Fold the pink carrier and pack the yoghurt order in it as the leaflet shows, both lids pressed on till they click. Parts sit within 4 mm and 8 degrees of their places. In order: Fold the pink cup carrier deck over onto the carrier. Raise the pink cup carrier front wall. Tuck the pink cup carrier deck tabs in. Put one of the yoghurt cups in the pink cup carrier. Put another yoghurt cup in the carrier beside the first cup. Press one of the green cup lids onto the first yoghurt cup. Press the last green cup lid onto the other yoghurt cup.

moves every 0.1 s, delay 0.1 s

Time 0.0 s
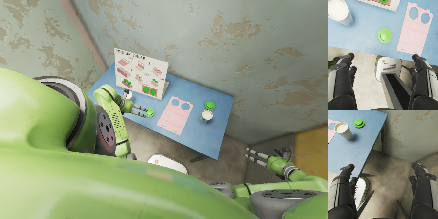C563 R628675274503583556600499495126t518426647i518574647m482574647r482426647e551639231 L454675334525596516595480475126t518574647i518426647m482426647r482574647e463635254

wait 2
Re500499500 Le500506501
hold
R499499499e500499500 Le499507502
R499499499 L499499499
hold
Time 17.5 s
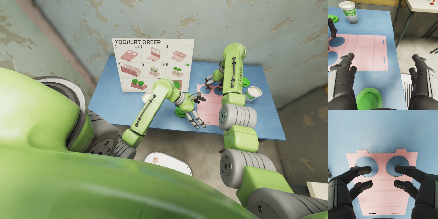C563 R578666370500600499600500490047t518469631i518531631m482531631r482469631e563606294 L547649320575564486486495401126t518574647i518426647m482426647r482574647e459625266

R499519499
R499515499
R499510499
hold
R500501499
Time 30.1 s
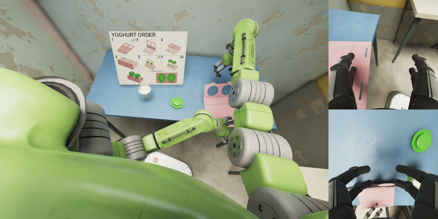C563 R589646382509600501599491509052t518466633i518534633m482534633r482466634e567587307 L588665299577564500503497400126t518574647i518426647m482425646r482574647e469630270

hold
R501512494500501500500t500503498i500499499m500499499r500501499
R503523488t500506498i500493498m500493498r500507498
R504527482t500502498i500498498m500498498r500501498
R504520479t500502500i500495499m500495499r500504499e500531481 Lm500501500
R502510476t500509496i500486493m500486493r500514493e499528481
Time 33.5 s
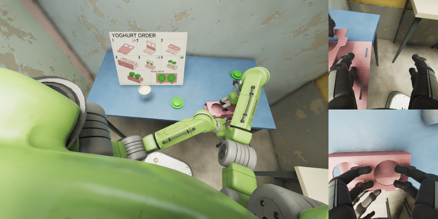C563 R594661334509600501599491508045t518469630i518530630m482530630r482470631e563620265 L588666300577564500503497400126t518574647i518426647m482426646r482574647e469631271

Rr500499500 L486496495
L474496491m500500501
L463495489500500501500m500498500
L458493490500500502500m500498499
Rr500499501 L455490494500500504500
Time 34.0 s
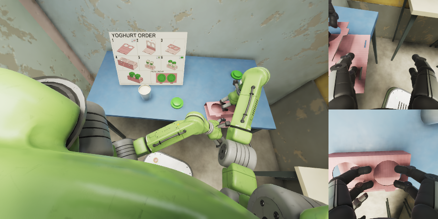C563 R594661334509600501599491508045t518469630i518530630m482530630r482470630e563620264 L574664296576565500503496400126t518574647i518426647m482426647r482574647e456630265

L457487499499500506500
Rr500498501 L468488512499500505500
L482492524499500504500
L495496529
L502498527
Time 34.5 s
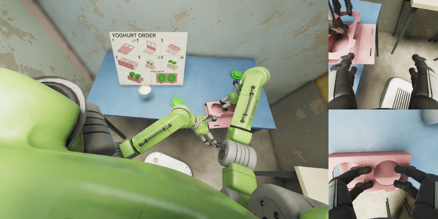C563 R594661334509600501599491508045t518469630i518530630m482530630r482470630e563620265 L560659303571570499503495400126t518574647i518426647m482426646r482574647e452627262

Rr500498501 L503504518
R498499499 L502507508
R492493498500500501500 L500506502
R486488498500500503500r500499500
R482491498500500505500r500501499
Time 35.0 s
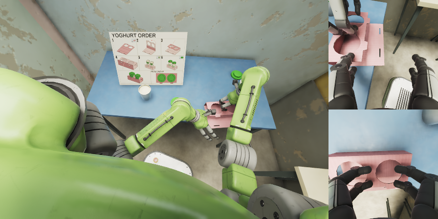C563 R591659334507600501599493508045t518469630i518530630m482530630r482468631e562618264 L561661308571571499503495400126t518574647i518426647m482426646r482574647e455628264

R481498499499500507500
R487501499499500505500
hold
hold
hold
L500500499500500500500
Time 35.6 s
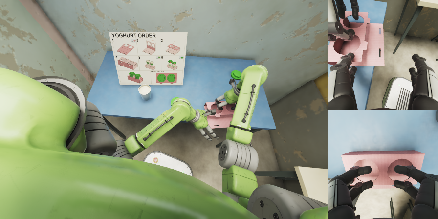C563 R586658334500600500600500508045t518469630i518530630m482530630r482469630e562617264 L561661308571571499503495400126t518574647i518426646m482426646r482574647e455628264

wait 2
R500505499501500500500
R500511499502500500500
R499512499
R499509499
R499505500
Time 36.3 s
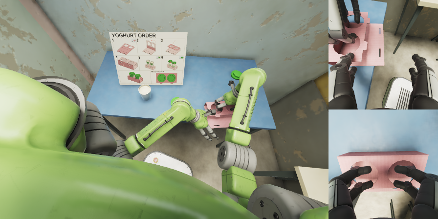C563 R586662334500600501600500508045t518469630i518530630m482530630r482469630e561620262 L561661308571571499503495400126t518574647i518426646m482426646r482574647e455628264

hold
hold
hold
Rt500507500i500495500m500495500r500505500
Rt500512500i500489500m500489500r500511500 Li500501500
Rt500512500i500488500m500488500r500512500
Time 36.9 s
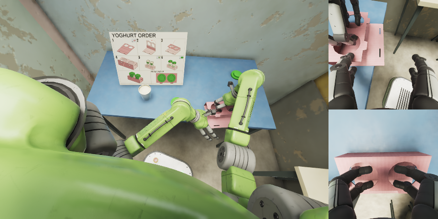C563 R585663334500600502600500508034t518476631i518526630m482526630r482474630e561620262 L561661308571571499503495400126t518574647i518426646m482426646r482574647e455628264

Rt500508500i500488500m500488500r500512500
R500500499t500497499i500497499m500498499r500501499 Li500501501
Rt500499497i500494496m500496496r500503497
Ri500495496m500496496 Li500500501
Ri500497498m500497498 Li500500499
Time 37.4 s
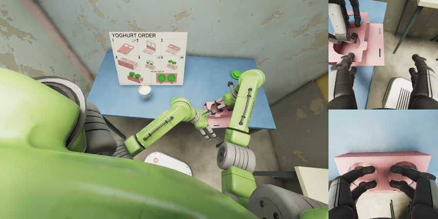C563 R586663334500600501600500508030t518476630i518522630m482521630r482477630e561620262 L561661308571571499503495400126t518574647i518426647m482426646r482574647e455628264

Rm500498499 Li500500499
hold
hold
L499497500
L497495499
L487494494501499500500
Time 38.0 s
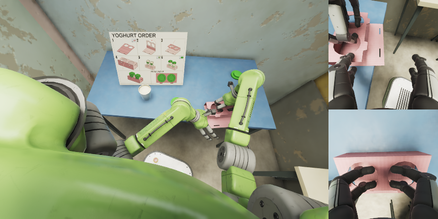C563 R586663334500600501600500508030t518476630i518522630m482521630r482477630e561620262 L561660308571571499503495400126t518574647i518426646m482426646r482574647e455627264

R498499499500501500500 L477496491502498501500
R493499499500503500500 L474501493506495502500
R488499500500505500500e496494498 L477505499510491504500e475504487
R484500501500508500500 L480508503513488505500e477509491
R482500502499509500500e497498499 L482509505514487505500e478510496
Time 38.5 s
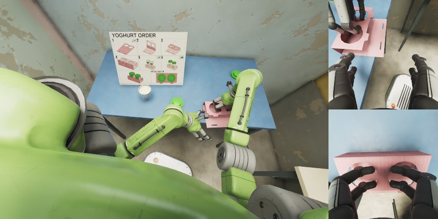C563 R581662334500600501600500499030t518476630i518522630m482521630r482477630e560617262 L549661308565573520518511402126t518574647i518426646m482426646r482574647e443627257

R484500502499508500500e495496500 L483509506514487504500
R487499501500506500500 L483509506514487504500
R492501500500504500500 L483509505514487505500
R497504499 L484510505514487505500
R500504500 L491509507515488504500
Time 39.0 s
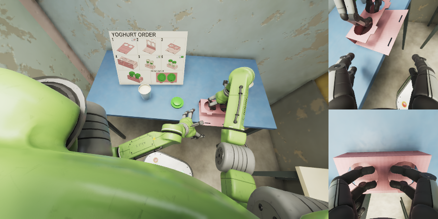C563 R576662335501600500600499491030t518476629i518522629m482521630r482477630e558616262 L540666312551569551537536414126t518574647i518426646m482426646r482574647e434628259

R500505501 L498509509515488504500
Rt500500501 L504508510514489503500
Rm500497498 L509507510512490501500
L509506508509492501500
L507504505507494501500
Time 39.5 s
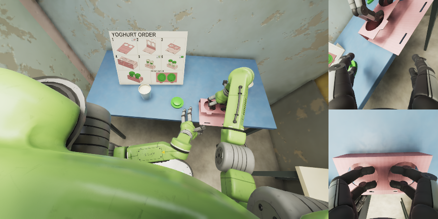C563 R576663336501600501600499491030t518476629i518522629m482521630r482477630e558616262 L542669317539558572548553431126t518574647i518426646m482426646r482574647e441632265

L504502503504497500500
hold
hold
hold
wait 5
R500506499504500500500 Lt500495500i500506500m500505500r500495500
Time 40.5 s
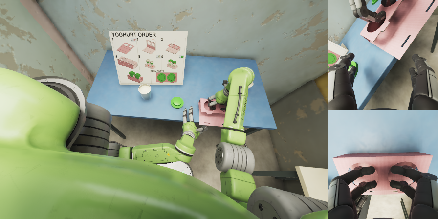C563 R576663336500600501600500491030t518476629i518522629m482521630r482477630e558616262 L543670318537556575550556434126t518574647i518426646m482426646r482574647e443633265

R500508499510500499500
R500509498514500499500 L501499499t500495500i500506500m500505500r500495500
R500510498516499499500 L500499500t500497500i500505500m500505500r500496500
R500511499517499498500 L500498504t500497500m500505500r500496500
R500511500517500498500 L500497508t500497500r500497500
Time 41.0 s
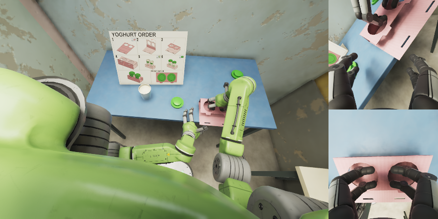C563 R576665337502597524600500492030t518476629i518522629m482521630r482477630e556626249 L543669319537556575550556434116t518567647i518435646m482434647r482567647e443633265

R500511501516500498500 L500496509t500499500i500501500m500501500r500499500
R500510501515500498500i500497501r500505497 L500496507t500495501i500511502m500510502r500490502
R500508500509500499500 L501496505496503500500t500499500i500499500m500500499r500499500
L501496505491507500500t500496501i500506501m500507501r500494501
R500506499m500496499r500505499 L502496507488510499500t500501499i500495499m500495499r500504499
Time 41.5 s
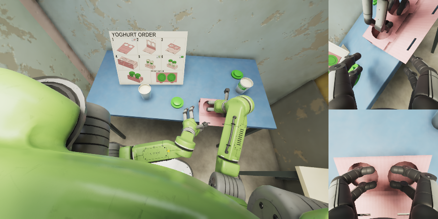C563 R576667339504588546600500491030t518476630i518522630m482522629r482477629e553631238 L544668322539558571548553430107t518563647i518440647m482440647r482560648e443632264

L503495508486511498500t500501499
L503495508486511499500
L504494509486511499500r500502499
L505495509485511498500
L506494509486511498500
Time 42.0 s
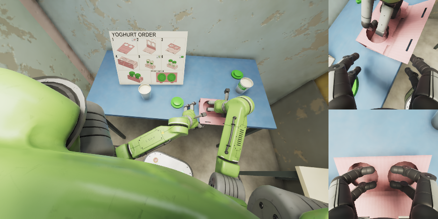C563 R577667338504589546600500491030t518476630i518522630m482521629r482477629e553631238 L545666326552572546533533412113t518566646i518437647m482436647r482564647e447630260

L505492509488509499500
L504489510491506499500t501497501
L503488511495503499500
L502487512t501496501
L501490512
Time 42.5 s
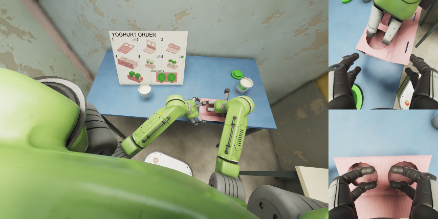C563 R576667338504589546600500491030t518476630i518522630m482521629r482477629e553631238 L548661330558577528522518404113t518565646i518437647m482436647r482564647e455628264

L501493512500500499500
L503500509498504496500
L505505507496508492500
L506509506495511489500t500497501
L507510506494512488500
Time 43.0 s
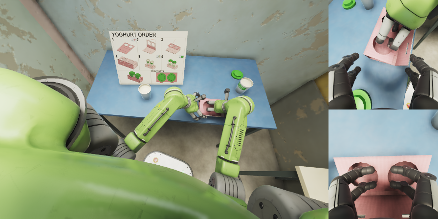C563 R576667338504589546600500491030t518476630i518522630m482521629r482477629e553631238 L549660335565573520516513402112t519565646i518437647m482436647r482564647e459629266

R500505498498499500500m500497500 L508510506494512487500t500496501
R500504498495499500500 L509509505494512487500
R500503497490500501500 L509508505494512487500
R500501496486500501500i500497500m500497499 L508507504495510489500
R500499496483500501500 L504505500497506493500t499497500
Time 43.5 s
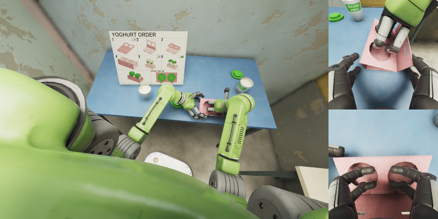C563 R576667338503592539600500491030t518476629i518522629m482521630r482477630e554628243 L554664337582556497495501400111t519564647i518437647m482436647r482564647e463632274

R500497497481499502500r500505498 L501503495
R500497498479499502500 L500502494
R500496498479500502500 L500502495
R500496499480500501500
R500497499481499501500 Lt500499501
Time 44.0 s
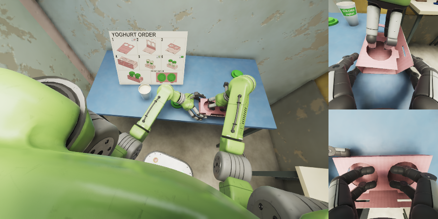C563 R576663336501600508600500491030t518476629i518522629m482521630r482477630e558617260 L555665335584553493492500400110t518562646i518437647m482436647r482564647e463633273

R500497499484499501500 L500500499t500500501
R500498499487500501500
R500500499492500501500
hold
R500502498498499500500
